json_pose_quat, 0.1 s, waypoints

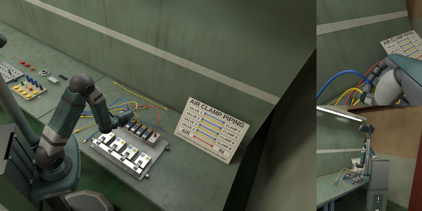R 467 339 217, 26 85 -45, 96 -19 19, 0, tips 18 36 106, 18 57 108, 6 45 63. Base. Camera 300 -563 1156, 27 66 -70, 95 -30 9
{"arm": {"position": [0.467, 0.339, 0.217], "rotation": [0.265, -0.625, -0.578, -0.453], "gripper": 0.000, "thumb": [0.018, 0.036, 0.106], "index": [0.018, 0.057, 0.108], "middle": [0.006, 0.045, 0.063]}, "base": [0.000, 0.000, 0.000]}

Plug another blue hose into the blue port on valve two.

{"arm": {"position": [0.502, 0.319, 0.166], "rotation": [0.277, -0.679, -0.535, -0.419], "thumb": [0.021, 0.056, 0.094], "index": [0.024, 0.038, 0.093], "middle": [0.006, 0.045, 0.062]}}
